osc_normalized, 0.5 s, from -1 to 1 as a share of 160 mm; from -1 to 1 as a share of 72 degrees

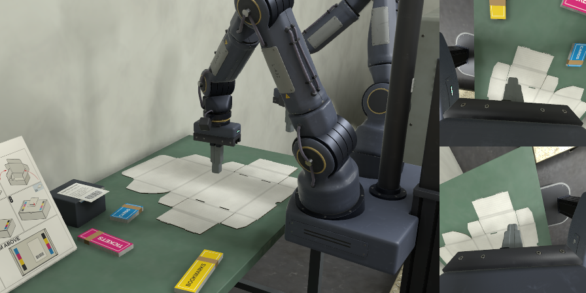R 358 -220 943, 0 0 -100, -98 18 0, 0. L 358 181 942, 0 0 -100, 98 18 0, 0. Base. Camera -388 1267 1483, 53 -78 -34, -82 -57 1

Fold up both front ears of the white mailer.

[-0.171, -0.079, -0.556, 0.023, -0.002, 0.001, 1.00, -0.171, 0.061, -0.552, -0.024, -0.007, 0.001, 1.00, 0.000, 0.000, 0.000]
